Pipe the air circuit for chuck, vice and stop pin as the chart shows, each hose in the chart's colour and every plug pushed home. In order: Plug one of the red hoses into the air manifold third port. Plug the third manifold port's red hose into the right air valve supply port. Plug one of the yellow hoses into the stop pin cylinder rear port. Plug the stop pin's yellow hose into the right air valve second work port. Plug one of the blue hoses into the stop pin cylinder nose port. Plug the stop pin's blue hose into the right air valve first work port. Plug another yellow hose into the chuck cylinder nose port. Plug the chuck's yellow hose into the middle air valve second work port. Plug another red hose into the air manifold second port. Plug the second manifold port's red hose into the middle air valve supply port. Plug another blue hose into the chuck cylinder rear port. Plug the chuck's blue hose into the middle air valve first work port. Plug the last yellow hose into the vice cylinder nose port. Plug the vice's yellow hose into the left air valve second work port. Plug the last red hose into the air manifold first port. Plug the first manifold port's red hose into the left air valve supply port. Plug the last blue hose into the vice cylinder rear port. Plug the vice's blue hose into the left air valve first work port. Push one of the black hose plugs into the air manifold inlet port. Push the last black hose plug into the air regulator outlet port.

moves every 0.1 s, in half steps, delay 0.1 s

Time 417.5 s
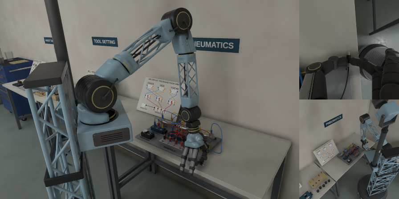C521 R556692497515596474424494435005t500483658i530607671m500512660r470609668e528510525

R500444498i500496502r500494504e496442442
R498442496i500496502r500494504e494442442
R498460500e496460458
Rt500508495i500496502m500487493r500493503e500486480
R500500500t500509495i500496502m500486492r500494503
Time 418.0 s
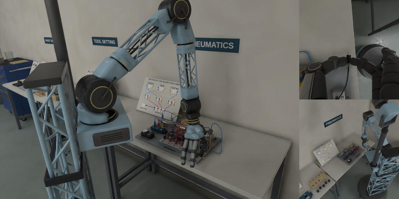C521 R556680497515596474424494435005t500483658i530601674m500512660r470600674e527499515

hold
Ri500497501m500485492
R500494498502500500500
R496460502510502498500
R492420506520504496500t500510495i500498501
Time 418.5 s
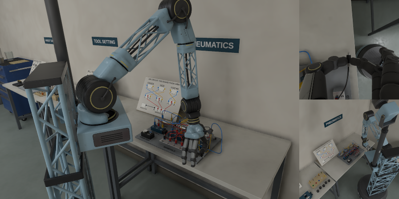C521 R556679497515596475424495435005t500483658i530596676m500512660r470595676e525497513

R486394510526502494500t500510494m500484491
R480394512528502496500t500512493m500482489e420400444
R472402526528498498500t500513492m500480487e420408440
R462412538528494498500t500515491m500478486e432418420
R456434544522490500500m500477485e458440410
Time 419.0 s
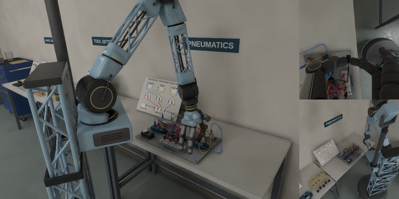C521 R551654502519598497424512436005t500484658i530595677m500512660r470595676e506473499

R454458546518488504500t500516490m500476484e484460410
R454474548516488506500e502476418
R456482544514488508500e512488422
R460488540512490508500e518498430
R464492540512490508500e522502436
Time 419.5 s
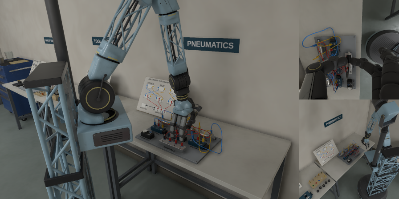C521 R540644513516598511430519432005t500484658i530595677m500512660r470595676e503466480

R464494540512488508500
R462494540512488508500
R456496546512486510500t500514491m500478486r500499500
R452498552512486512500t500516490m500476484
R448498558512484514500
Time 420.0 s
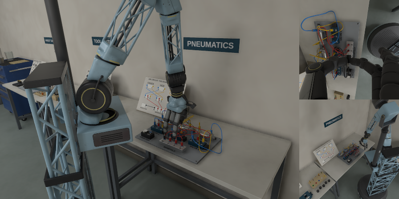C521 R530642525507597521436521426005t500484658i530595677m500512660r470594676e510468467

R438498568514480518500
R428500578516476520500r500501500
R426504584514474522500
R426506584512472524500
R430508582510474524500
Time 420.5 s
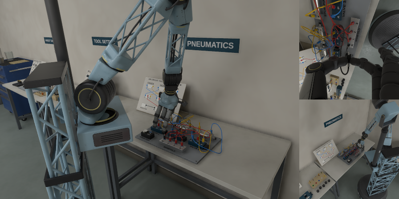C521 R513642543488595530447520417005t500484658i530595677m500512660r470595676e530485454

R434512578510474522500
R434516576508474522500t500515490m500476485
R436520574506474522500t500512493i500497501m500481489r500497501
R442530566502476522500t500508495i500496501m500486493r500495502e574622540
R448540560500480522500i500497501m500488494r500497501
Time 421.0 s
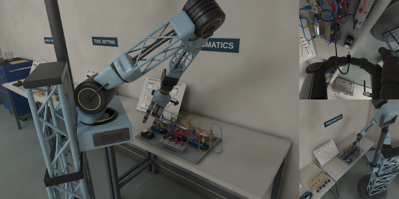C521 R497645563464588530464517408005t500484658i530593677m500512661r470594677e551514458

R456552552498482522500i500501500m500487493r500500501
R470564536494486522500i500502499r500502499
R480574524492490522500i500502499r500502499
R488580518492492520500
R492582514492494518500
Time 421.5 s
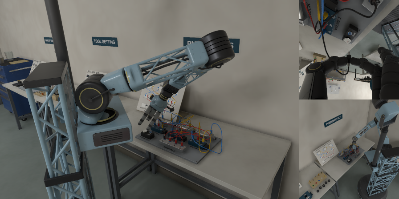C521 R488660573444580521474506404005t500484658i530593677m500512661r470593677e563547468

R496572506492496512500e514596518
R496558502e510578502
R498536502t500509495i500501500m500486492r500501500e506552494
R500516500t500510494m500484491
Rt500511493m500482489
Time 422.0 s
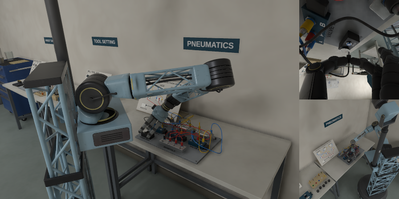C521 R487675574437576516476500403005t500484658i530594677m500512661r470594676e565565469

hold
Rt500512493
R500502500t500510494i500498501m500485491r500497501
R500506500t500508495m500487493r500498501e502514492
R502512500i500499500r500499500e502528490
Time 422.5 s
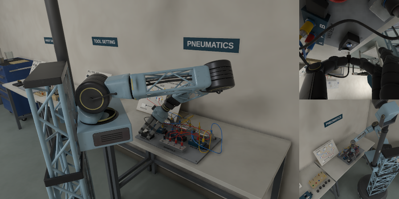C521 R487675574438577516476501403005t500484658i530594677m500512661r470594677e566566469

R504516500e502538488
R504516500e502536488
R502516500e502532490
R502512500e500530490
R500512500e500532490
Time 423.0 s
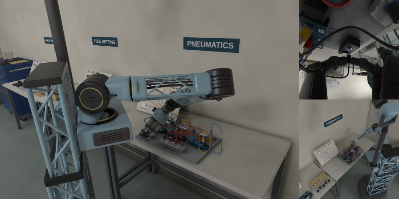C521 R488679574438577516476501403005t500484658i530593677m500512661r470593677e566574466

R502506500e500526488
R502506498
R506502498
R508502498t500509495i500501499m500486492r500501500
R510502498t500510494m500484490
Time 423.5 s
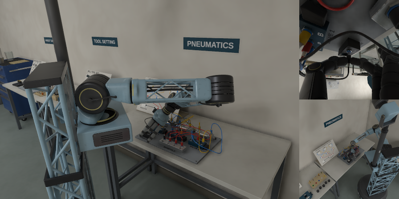C521 R488680574438577516476501403005t500484658i530593677m500512661r470593677e566578464

R510502498t500512493m500481489
R510504498t500513492i500501500m500479487
R506506500t500514491m500477485
R504510500t500516490m500475483
R502514500
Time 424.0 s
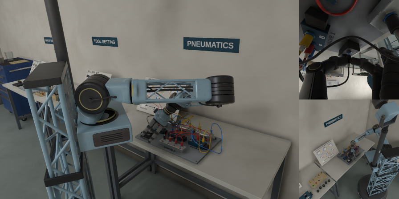C521 R490681574438577516476501403005t500484658i530595676m500512661r470594677e566578463

R502518500
R500520500
R500518500
hold
hold
